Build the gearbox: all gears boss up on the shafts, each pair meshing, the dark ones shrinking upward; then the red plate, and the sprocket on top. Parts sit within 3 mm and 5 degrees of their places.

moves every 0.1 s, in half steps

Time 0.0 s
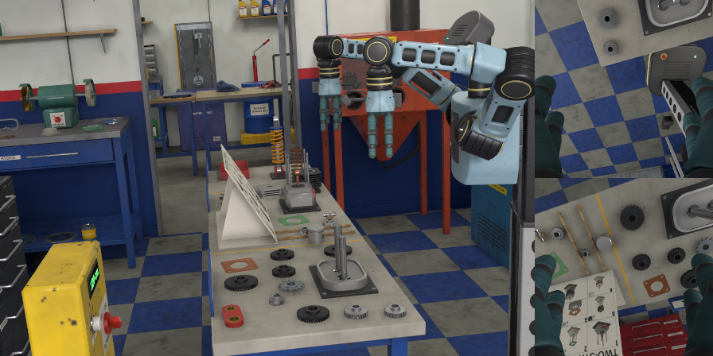C514 R537577732500600500481500402112t519434631i519566631m481566631r481434631e596537779 L556575627500600500519500598112t519566631i519434631m481434631r481566631e629536612

R504498503t500501500i500499500m500499500r500501500 L504498503t500499500i500501500m500501500r500499500
R500496514500502500500t500505500i500495500m500495500r500505500 L501508504500504502500t500488500i500512500m500512500r500488500
R493492531500504500500 L497520508501510508500
R484488554498516498500t500504500i500496500m500496500r500504500 L492538515504520517500t500489500i500511500m500511500r500489500
R477486571499532494500t500501500i500499500m500499500r500501500 L486552526508532526500t500489500i500511500m500511500r500489500
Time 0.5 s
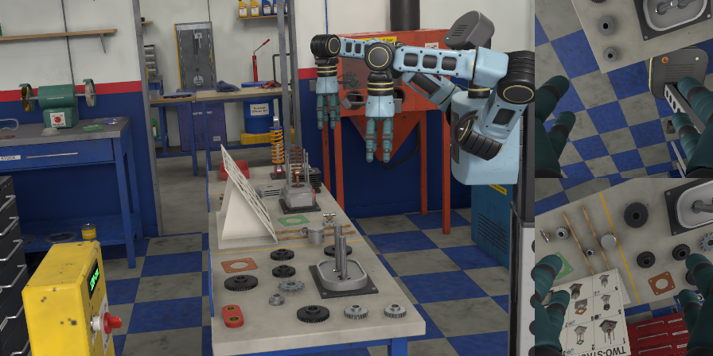C514 R535575738501600500477500403105t519440631i519561631m481561631r481439631e596537781 L554579629495600501525500597090t519553631i519446631m481446631r481554631e630538610

R474484581497548491500t500509502i500487503m500487503r500513503 L484558538511542532500t500489500i500511500m500511500r500489500
R472486581495558491500t500501500i500499500m500499500r500501500 L483558548515548537500t500489500i500511500m500511500r500489500
R474486577495562491500t500508501i500487502m500487502r500513502 L481556558518552539500t500489500i500511500m500511500r500489500
R477488573495564491500t500498499i500503499m500503499r500497499e489516504 L480552566523554538500t500489500i500511500m500511500r500489500e519564468
R479490570493566491500t500506501i500491501m500491501r500509501e489514504 L481548572525554536500t500489500i500511500m500511500r500489500
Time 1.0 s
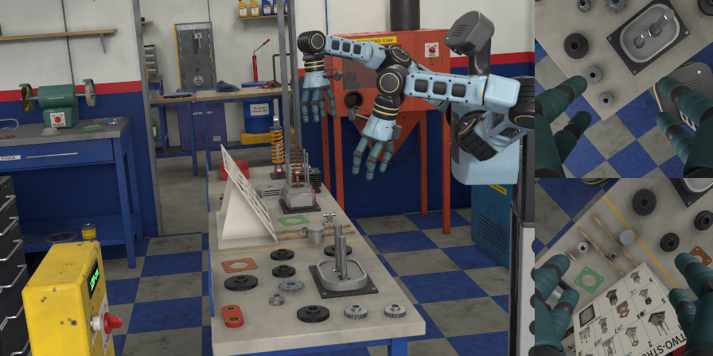C514 R529573753507600495440500420092t519445632i519553633m481553633r481447633e593541784 L550591639474595519557500582056t519535631i519462632m481462632r481538632e634552602

R480492564493566491500t500496499i500506498m500506498r500494498 L481546576527554534500t500495500i500510500m500510500r500490500
R483492560491566493500 L478544582531554533500t500496500i500505500m500505500r500495500
R483494558491566493500 L477544588534554531500i500502499m500502499r500498499
R483494558491566495500 L473546597536552528500t500492498i500509498m500509498r500491498
R483496558491566495500 L472548609537552526500t500498499i500502499m500502499r500498499
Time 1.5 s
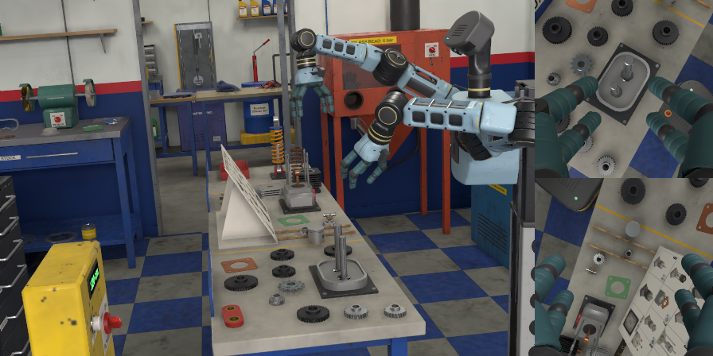C514 R525571764507599485410500456099t519442631i519557631m481557631r481443631e592544787 L544600657467580550583500555038t519527631i519472631m481472631r481528631e633562598

R485496556490564497500 L468548619535548521500t500501500i500501500m500501500r500499500
R485496556488564498500 L467548626534544517500
R486496554488564498500 L466548630527536512500
R486496554488566498500 L466546632519524507500
R485496556488566500500 L468544635512514504500
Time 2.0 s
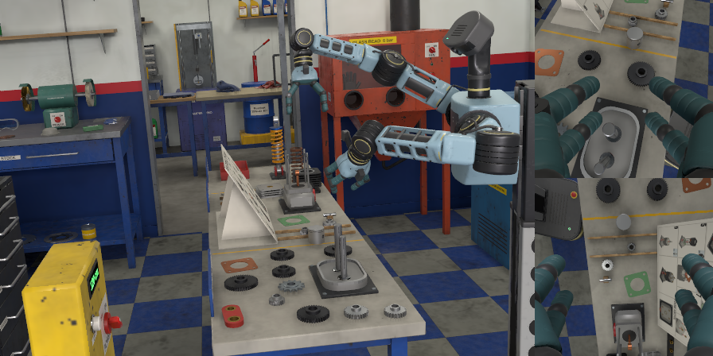C514 R521571775500597475400500500100t519442631i519558631m481558631r481442631e592545794 L537610683477566571595500531041t519529631i519472631m481472631r481528631e613576597

R485496556488566502500 L469542637
R487498557489566504500 L469540639
R487498559489566504500 L469540639
R487500561489566504500 L467542639e391576581
R485500562489566506500e522506554 L467542637
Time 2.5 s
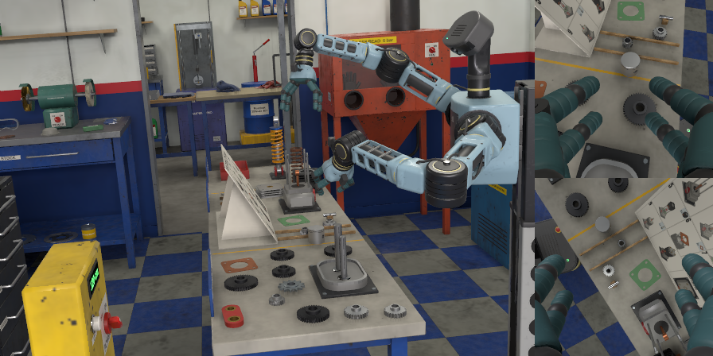C514 R517570787485595471411500546100t519442631i519558631m481558631r481442631e597543805 L530619711478564573596500529041t519529631i519472631m481472631r481528631e589594608

R482500564489564506500e521510550 L467546637
R479500570491564509500 L469548637
R479500574491562509500 L470550635
R476500577493560509500 L470552633
R479500574495548507500 L470556631
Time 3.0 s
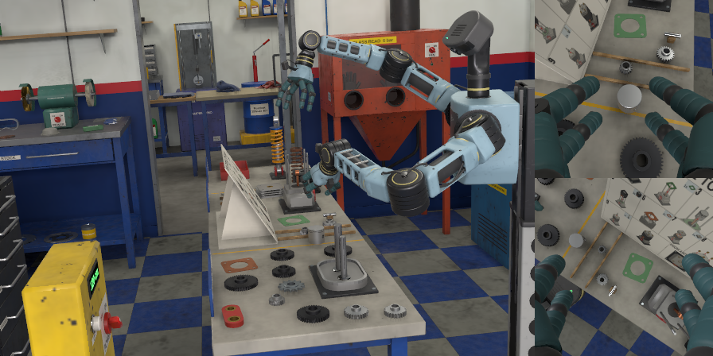C514 R511571801468591475439500579100t519442631i519558631m481558631r481442631e602545815 L523628739478564573596500529041t519529631i519472631m481472631r481528631e572604629

R480502566497534506500 L471562629
R487502549 L471568625
L470574621
L473584615
L474592607
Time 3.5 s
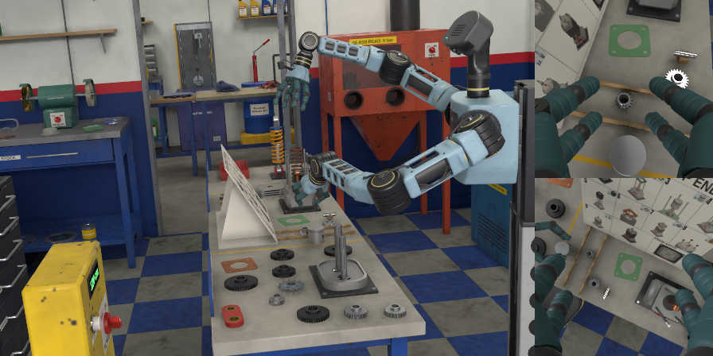C514 R509571809464591478448500585100t519442631i519558631m481558631r481442631e601546815 L517642764478564573596500528041t519529631i519472631m481472631r481528631e565610654

L481590588
L484580566
L490560539
L495536518
hold
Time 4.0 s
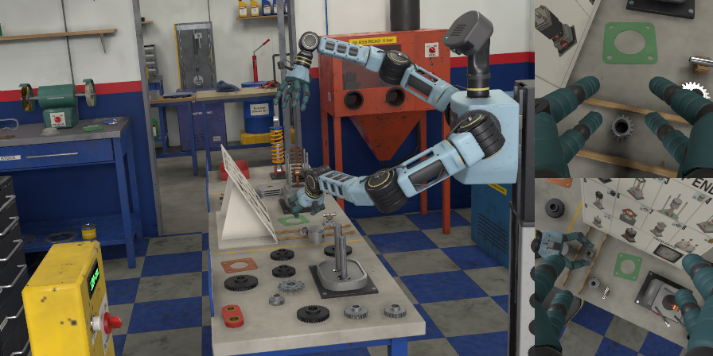C514 R509571809464591478448500585100t519442631i519558631m481558631r481442631e601546815 L515655776478564573596500529041t519529631i519472631m481472631r481528631e566614670

hold
hold
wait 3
R505498497
R505498495 L503498494
hold
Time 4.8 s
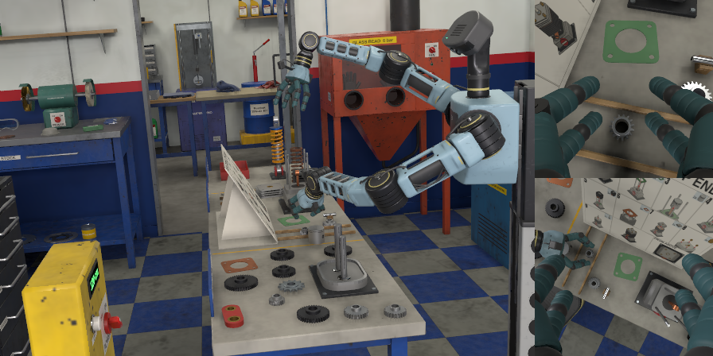C514 R509571809464591478448500585100t519442631i519558631m481558631r481442631e601546815 L514656776477565573595500530041t519529631i519472631m481472631r481528631e567614670

hold
hold
L502500498
L500514498
L498532498
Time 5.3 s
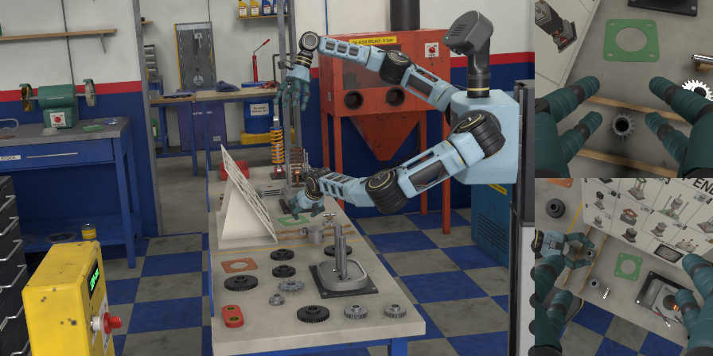C514 R509571809464591478448500585100t519442631i519558631m481558631r481442631e601546815 L514657775477565573596500530041t519529631i519472631m481472631r481528631e567614670

L498546498
L500550498
L502548498
L502540498
L503526496
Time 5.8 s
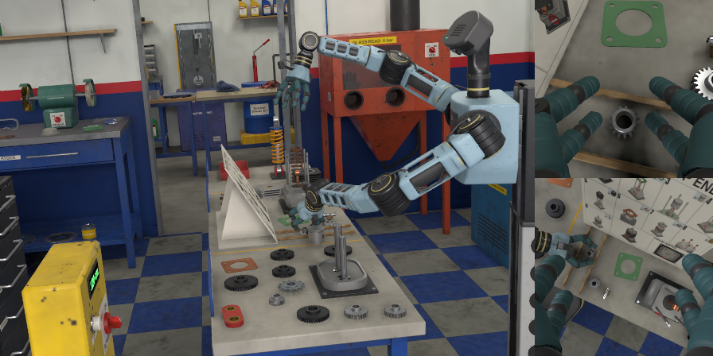C514 R509571809464591478448500585100t519442631i519558631m481558631r481442631e601546815 L514666776478565573596500530041t519529631i519472631m481472631r481528631e569617672

hold
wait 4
L502498498
hold
L502498500
hold
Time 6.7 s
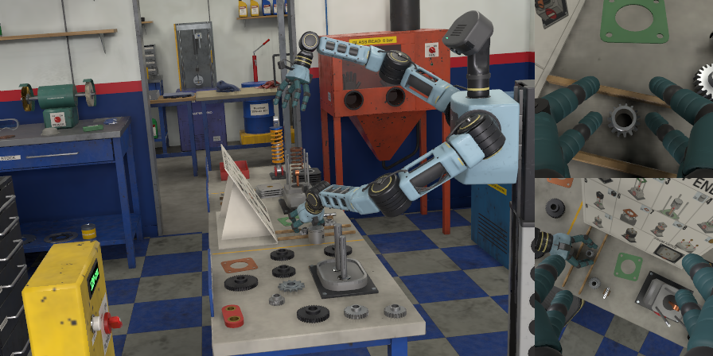C514 R509571809464591478448500585100t519442631i519558631m481558631r481442631e601546815 L514668776477565573596500530041t519529631i519472631m481472631r481528631e569618673

hold
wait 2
Lm500508501r500492501
Lm500517496r500483496
Lm500517495r500483495
Lm500516494r500484494
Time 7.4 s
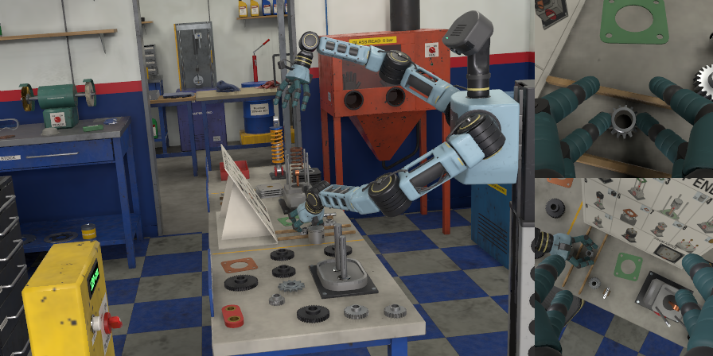C514 R509571809464591478448500585100t519442631i519558631m481558631r481442631e601546815 L514668776477565573596500530041t519529631i519472631m481482629r481518629e569618673

Lm500516494r500484494
Lm500516494r500484494
hold
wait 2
L505480497
L505460497
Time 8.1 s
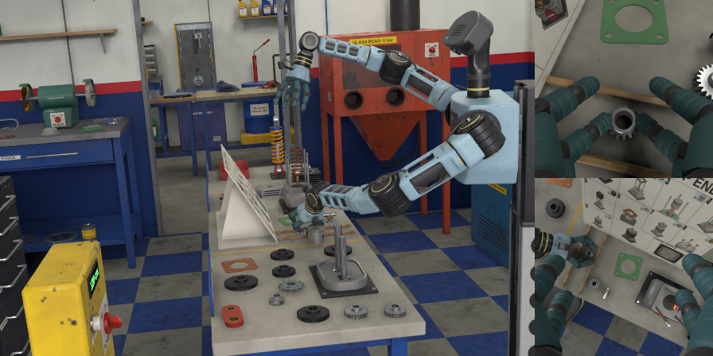C514 R509571809464591478448500585100t519442631i519558631m481558631r481442631e601546815 L514667776477565573595500530041t519529631i519472631m481482629r481517629e569618673

L507430497502502500500
L509408497502506500500
L516386498500512500500
L527374498500520500500
L540370500500528500500
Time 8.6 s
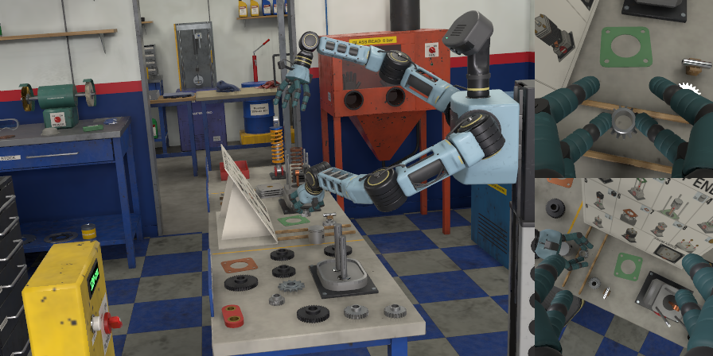C514 R509571809464591478448500585100t519442631i519558631m481558631r481442631e601546815 L515652776480564574597500526041t519529631i519472631m481482629r481517629e565612668

L555374500500534500500
L575386501500540500500
L593398502500542500500
L609416500500540500500
L619432502500538500500
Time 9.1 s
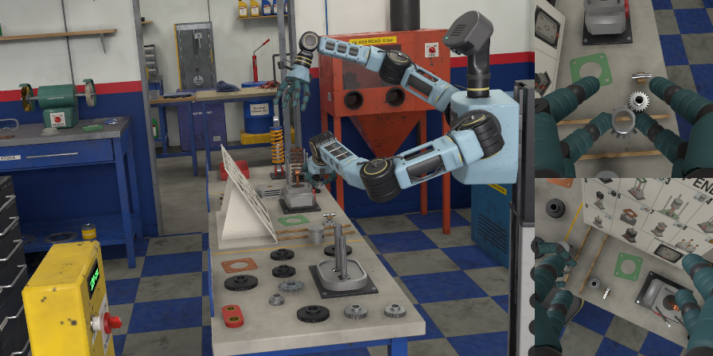C514 R509571809464591478448500585100t519442631i519558631m481558631r481442631e601546815 L531627776500564576600501500041t519529631i519472631m481482629r481517629e562604665

L623452502500532500500
L621468502500524498500
L603482501500516498500
L581490500500510498500
L551496500
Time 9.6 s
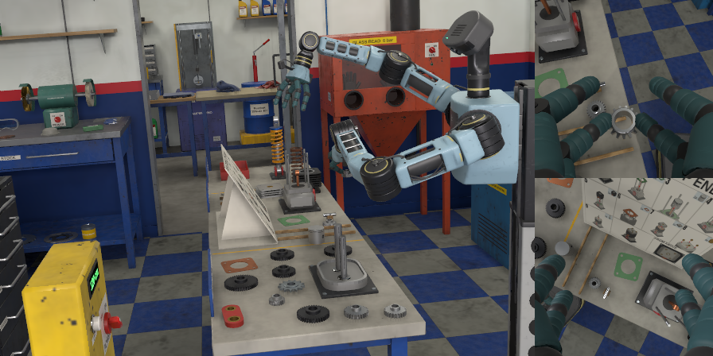C514 R509571809464591478448500585100t519442631i519558631m481558631r481442631e601546815 L553620777511564576599501485041t519529631i519472631m481482629r481517629e562604663

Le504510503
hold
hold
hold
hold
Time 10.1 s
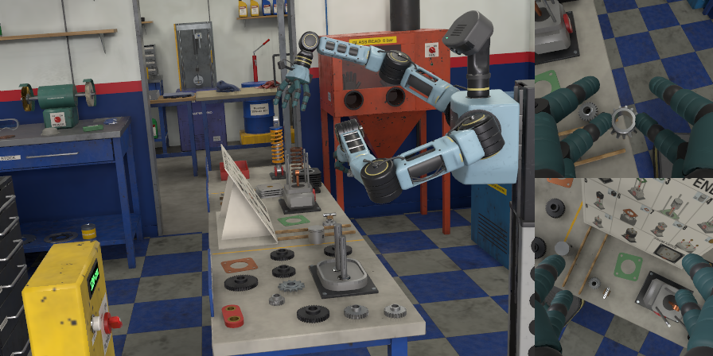C514 R509571809464591478448500585100t519442631i519558631m481558631r481442631e601546815 L556620777513564575599500483041t519529631i519472631m481482629r481517629e562605663

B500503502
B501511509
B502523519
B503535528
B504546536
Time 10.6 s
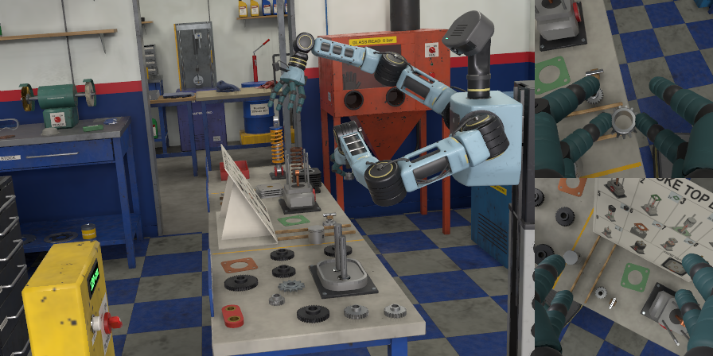C514 R502571794465590476444500583100t519442631i519558631m481558631r481442631e594546803 L551621764509565576599500488041t519529631i519472631m481482629r481517629e563605649

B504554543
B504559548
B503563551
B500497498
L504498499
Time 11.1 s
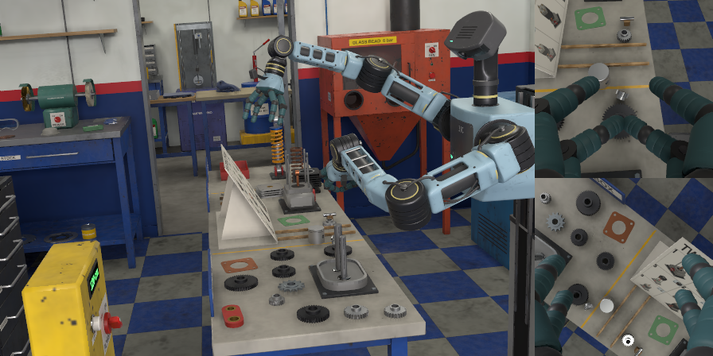C514 R486571740469591472432500573100t519442631i519558631m481558631r481442631e578546770 L539620719497564577600500504041t519529631i519472631m481494625r481506625e568605612

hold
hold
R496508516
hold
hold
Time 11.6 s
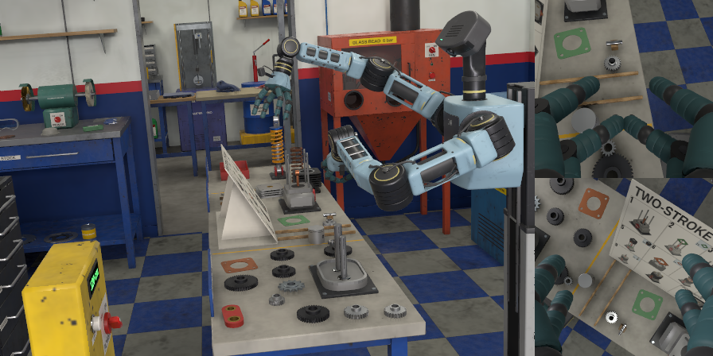C514 R492573776467590470438503578100t519442631i519558631m481558631r481442631e583545784 L543621748503567574600500496041t519529631i519472631m481494625r481506625e563605626

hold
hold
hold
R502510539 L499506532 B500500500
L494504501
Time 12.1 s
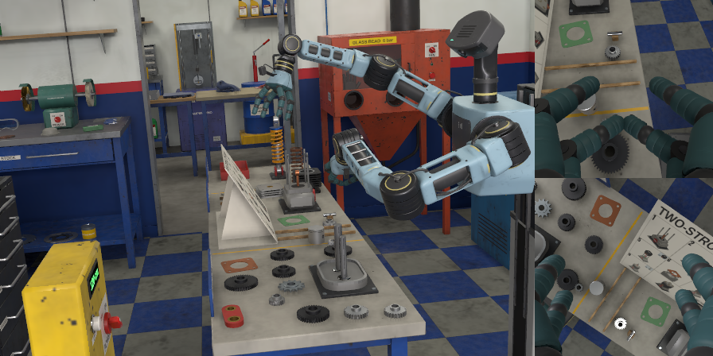C514 R492571761468590472435501576100t519442631i519558631m481558631r481442631e582546780 L544621737501565576600500499041t519529631i519472631m481494625r481506625e567605623

hold
hold
hold
R502502510500500500500 L498522514500496500500t500499500i500501500m500496502r500504502
L492544515500490500500t500499500i500499500m500477506r500523506
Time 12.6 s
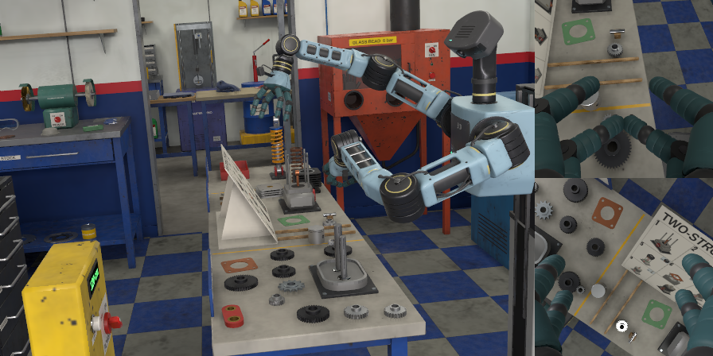C514 R491571757468591473435500576100t519442631i519558631m481558631r481442631e582546779 L542621734501564577600500499041t519529631i519472631m481493626r481507626e567605622

R504498499 L483564516500476500500t500499500
L476574515500464500500t500501500i500499500
L473580518500454500500t500501500
L472586522500450502500m500497500r500503500
L476600525500452502500m500499500
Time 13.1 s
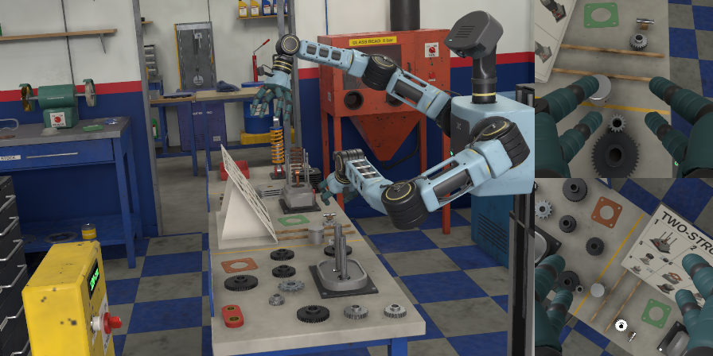C514 R491571757468591473435500576100t519442631i519558631m481558631r481442631e582546779 L537636738483565574597499523042t519529631i519471631m481471631r481529631e569611624

L479608521502456502500
L486604514502466502500
L493586507500478502500
L498556502
L500530500500494500500
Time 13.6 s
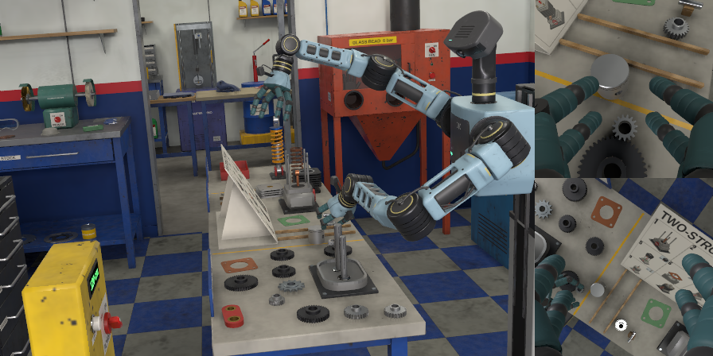C514 R491571758468591473435500576100t519442631i519558631m481558631r481442631e582546779 L533655741467565569590500543042t519529631i519471631m481471631r481529631e574620629

hold
L502502498
hold
hold
L504512499500504500500
L506526501500508500500
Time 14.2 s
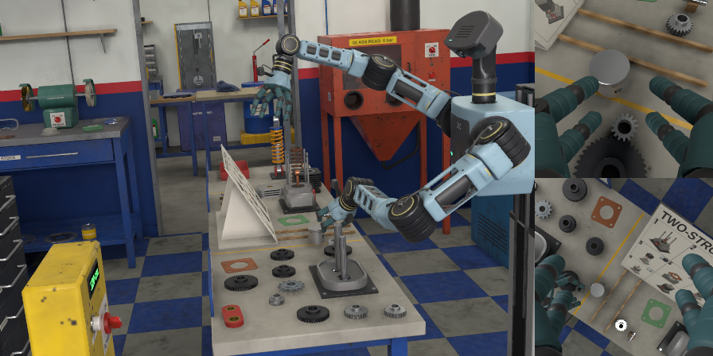C514 R491571758468591473435500576100t519442631i519558631m481558631r481442631e582546779 L533657741467564569590500544042t519529631i519471631m481471631r481529631e575621630

L506542501500510500500
L506550501
L502550498
L503542496
L503526496
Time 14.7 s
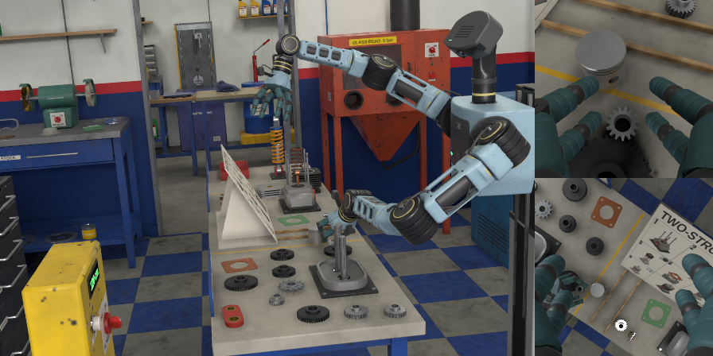C514 R491571758468591473435500576100t519442631i519558631m481558631r481442631e582546779 L534666741470565570592500540042t519529631i519471631m481471631r481529631e576623631

hold
L502504498
hold
hold
hold
Lm500510501r500491501
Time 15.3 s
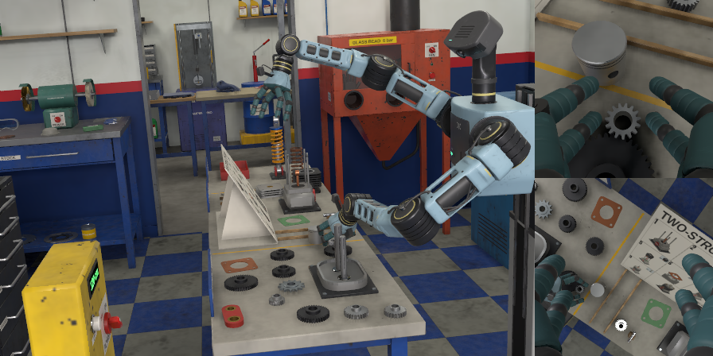C514 R491571758468591473435500576100t519442631i519558631m481558631r481442631e582546779 L534668741470565570592500540042t519529631i519471631m481471631r481529631e576624631

Lm500517496r500483496
Lm500517496r500483496
Lm500516494r500484494
Lm500516494r500484494
hold
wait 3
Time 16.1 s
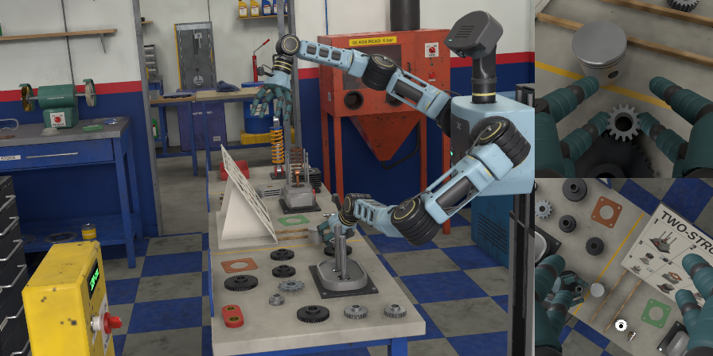C514 R491571758468591473435500576100t519442631i519558631m481558631r481442631e582546779 L534668741470565570592500540042t519529631i519471631m481480630r481520630e576624631

L502486498
L502472498
L503452496500502500500
L505436495500504500500
L508420487500510500500
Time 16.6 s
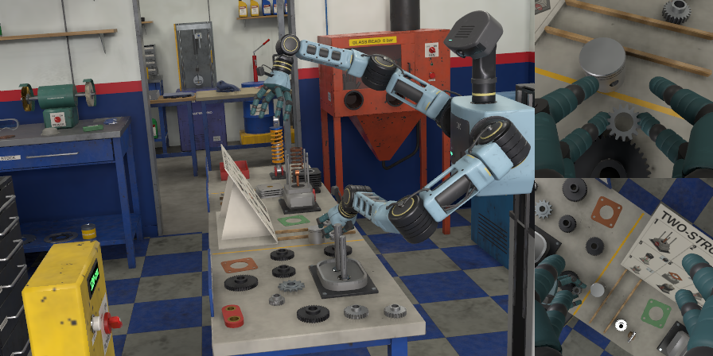C514 R491571758468591473435500576100t519442631i519558631m481558631r481442631e582546779 L534660741471565570592500539042t519529631i519471631m481480630r481520630e575621630

L511406479502516500500
L517400468502522502500
L523402455500528500500e481454449
L531410442500532500500
L536420433500536500500
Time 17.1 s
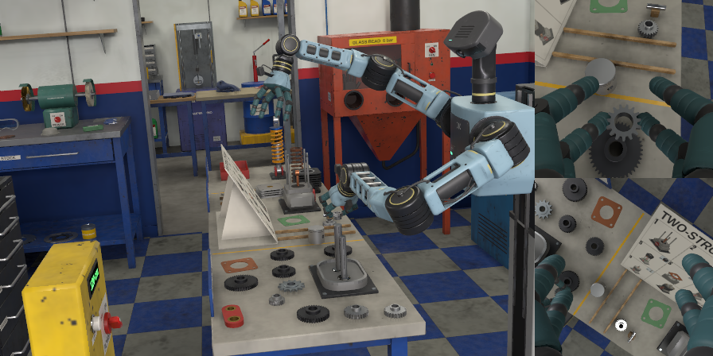C514 R491571758468591473435500576100t519442631i519558631m481558631r481442631e582546779 L538642733482564574597500523042t519529631i519471631m481480630r481520630e571613621

L542432423500536500500
L545442416500534500500
L548454410500532500500
L550462406500528500500
L553470405500526500500
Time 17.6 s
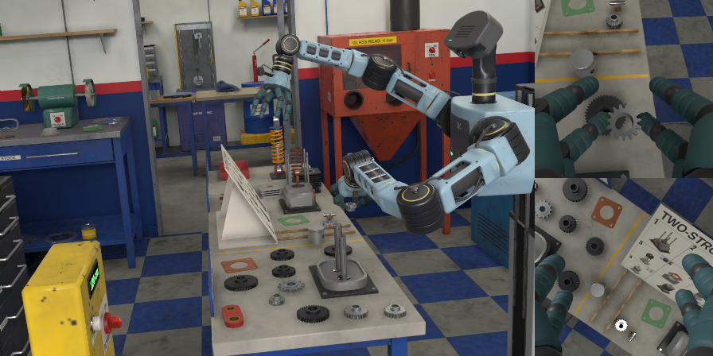C514 R491571757468591473435500576100t519442631i519558631m481558631r481442631e582546779 L547631716498564577600501502042t519529631i519471631m481480630r481520630e574607604

L553478403500522498500
L553484405500518498500
L550490410500514498500
L542494425
L533498444
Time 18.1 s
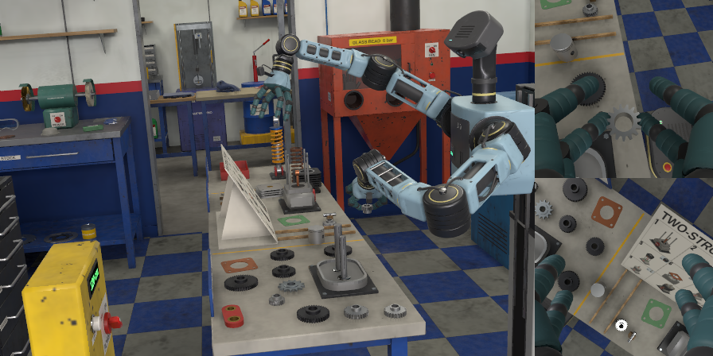C514 R491571757468591473435500576100t519442631i519558631m481558631r481442631e581546779 L557629698506564577600500492042t519529631i519471631m481480630r481520630e584604588

L521500467
hold
hold
hold
hold
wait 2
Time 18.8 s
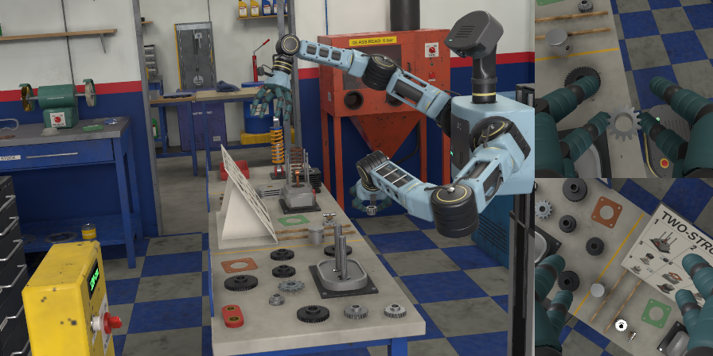C514 R491571757468591473435500576100t519442631i519558631m481558631r481442631e581546779 L559629695507564576600500491042t519529631i519471631m481480630r481520630e588603585

B501507505
B502520513
B504534522
B505545529
B505553535
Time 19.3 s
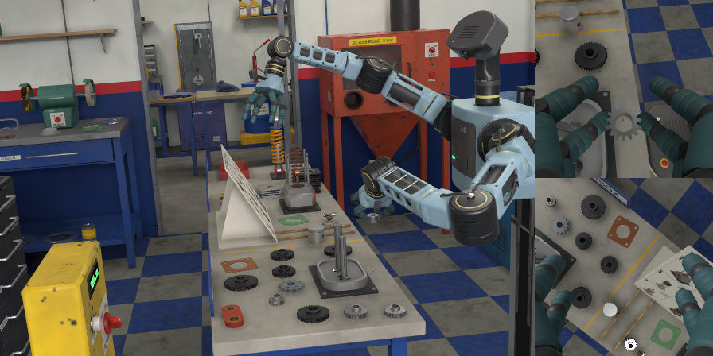C514 R485571729470591471430500571100t519442631i519558631m481558631r481442631e574546761 L556629673501564577600500498042t519529631i519471631m481480630r481520630e593603568

B505556537
B505555536
B504551533
B504543528
B503531521
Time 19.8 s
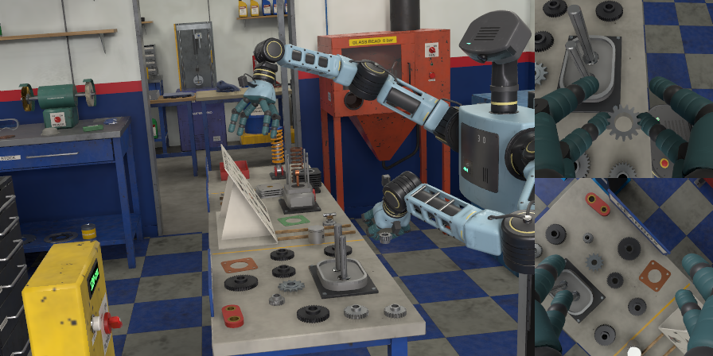C514 R479570681474591468421499562100t519442631i519558631m481558631r481442631e564546723 L557629633492564577599500511042t519529631i519471631m481480630r481520630e606603534

B502517512
hold
hold
hold
hold
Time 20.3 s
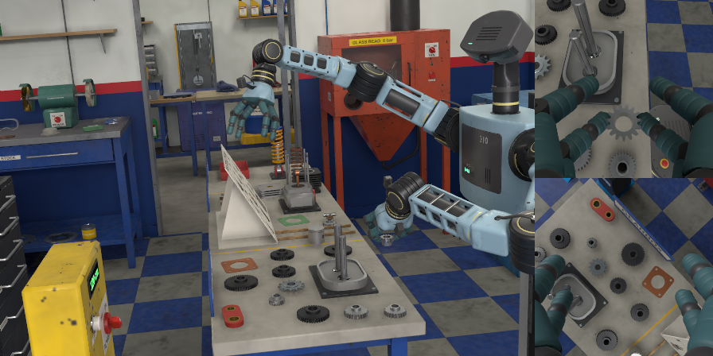C514 R479571679474591467421500561100t519442631i519558631m481558631r481442631e563546717 L557629632491564576599500512042t519529631i519471631m481480630r481520630e609603529

hold
hold
hold
hold
L504516503
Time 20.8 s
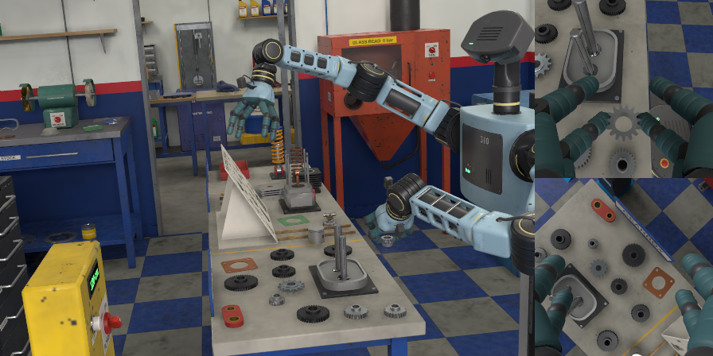C514 R479571677474591467421500561100t519442631i519558631m481558631r481442631e563546717 L558629631491564576599500512042t519529631i519471631m481480630r481520630e609603528

L506538501
L506568499
L506592499
L504606501
L504608501
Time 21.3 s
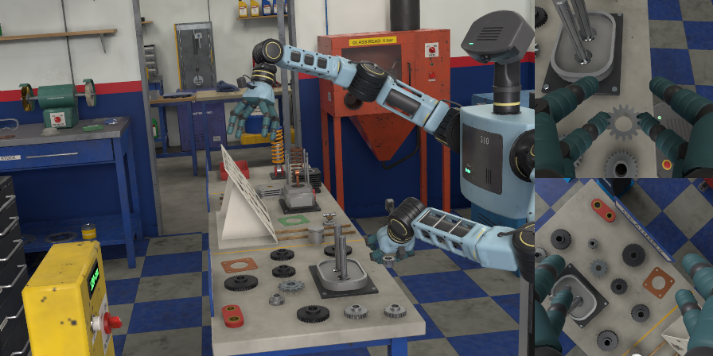C514 R479571677474591467421500561100t519442631i519558631m481558631r481442631e563546717 L558645631491564576599500512042t519529631i519471631m481480630r481520630e611608529

L502592500
L504572499
L502544498
hold
hold
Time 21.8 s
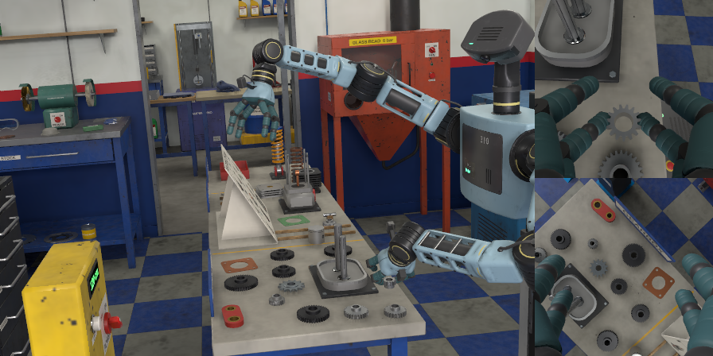C514 R479571677474591467421500561100t519442631i519558631m481558631r481442631e563546717 L558656631491564576599500512042t519529631i519471631m481480630r481520630e613613531

hold
hold
Lt500509500i500491500
Lt500526500i500482500
Lt500523500
Lt500525497i500482498
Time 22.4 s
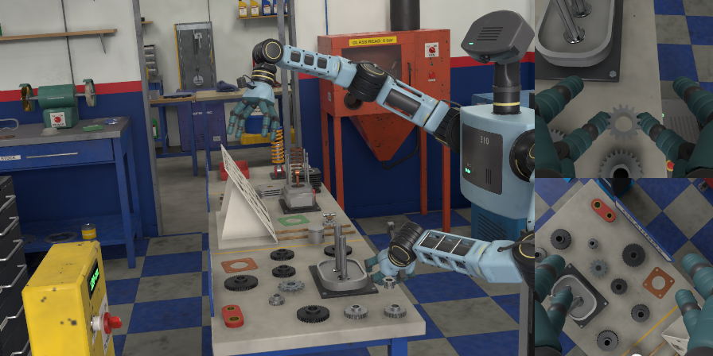C514 R479571677474591467421500561100t519442631i519558631m481558631r481442631e563546717 L558657631491564576599500512080t519552631i519456631m481480630r481520630e613613531

Lt500527492i500482497
Lt500524492i500482496
Lt500518492i500485496
Lt500514493i500488497
Lt500511494i500491498
